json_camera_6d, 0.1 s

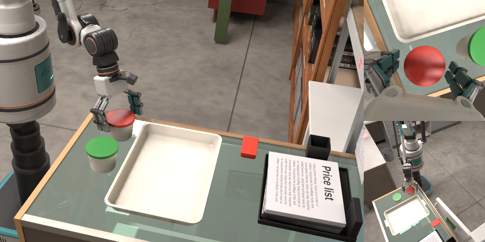R -186 4 1343, 18 91 39, -68 40 -61, 120. Camera 1771, 5 -81 -58
{"arm": {"position": [-0.186, 0.004, 1.343], "rotation": [0.709, 0.154, -0.689, -0.683, 0.395, -0.614], "gripper": 0.120}}

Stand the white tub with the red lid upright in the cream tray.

{"arm": {"position": [-0.186, 0.003, 1.343], "rotation": [0.709, 0.154, -0.689, -0.683, 0.395, -0.614], "gripper": 0.087}}
